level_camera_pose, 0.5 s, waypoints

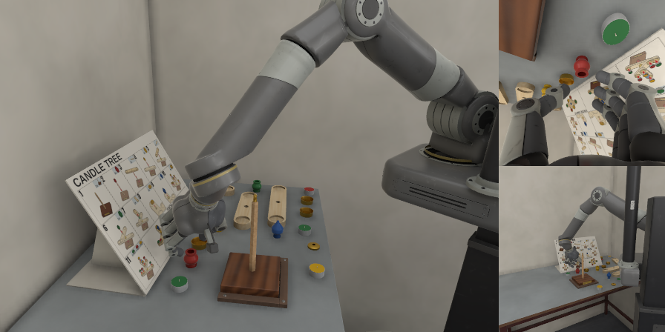R -129 458 738, -25 82 52, -92 -3 -40, 43, tips 0 -34 176, 30 33 178, 0 33 178, -30 33 178. Base. Camera 544, 1 34 94, 100 -3 0
R468615435475582552408497460043t500500500i500500500m500500500r500500500 B500500500

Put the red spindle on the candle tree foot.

R468624435475582551408497460027t500511500i500489500m500489500r500489500 B501500500
